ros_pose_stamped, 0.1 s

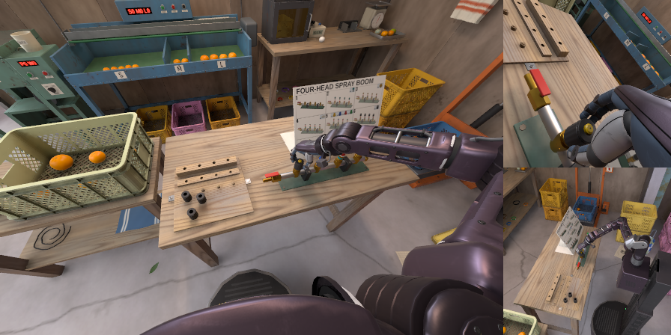R 478 -247 105, -1 -1 -100, 85 52 -1, 35, tips 13 15 105, 20 63 106, 5 63 106, -8 34 54, -18 32 48. Base. Head -9 52. Camera 125 -15 573, 61 -10 -79, -16 -99 0
pose: {position: {x: 0.4775, y: -0.2474, z: 0.1048}, orientation: {x: -0.489, y: -0.872, z: 0.004, w: 0.003}}
gripper: {position: 0.0352}
thumb: {thumb_x: 0.0131, thumb_y: 0.0155, thumb_z: 0.1047}
index: {index_x: 0.0199, index_y: 0.0634, index_z: 0.1056}
middle: {middle_x: 0.0049, middle_y: 0.0632, middle_z: 0.1056}
ring: {ring_x: -0.0080, ring_y: 0.0339, ring_z: 0.0542}
little: {little_x: -0.0176, little_y: 0.0319, little_z: 0.0476}
base: {forward: 0.0000, left: 0.0000, turn_left: 0.000}
head: {pan: -0.160, tilt: 0.909}

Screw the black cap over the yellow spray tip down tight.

pose: {position: {x: 0.4790, y: -0.2475, z: 0.1052}, orientation: {x: -0.342, y: -0.940, z: 0.004, w: 0.002}}
gripper: {position: 0.0355}
thumb: {thumb_x: 0.0130, thumb_y: 0.0156, thumb_z: 0.1047}
middle: {middle_x: 0.0049, middle_y: 0.0641, middle_z: 0.1056}
ring: {ring_x: -0.0080, ring_y: 0.0340, ring_z: 0.0549}
little: {little_x: -0.0176, little_y: 0.0319, little_z: 0.0486}
base: {forward: -0.0002, left: 0.0001, turn_left: 0.000}
